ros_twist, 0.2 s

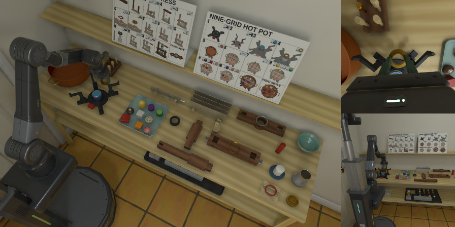R 639 1 99, 18 1 -98, 3 -100 0, 39. Base. Camera -99 -805 1336, 48 24 -85, 45 -89 0

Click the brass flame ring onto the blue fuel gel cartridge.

twist: {linear: {x: -0.232, y: 0.052, z: 0.039}, angular: {x: 0.00, y: 0.00, z: 0.02}}
gripper: {position: 0.000}
cmd_vel: {linear: {x: 0.000, y: 0.000}, angular: {z: 0.00}}
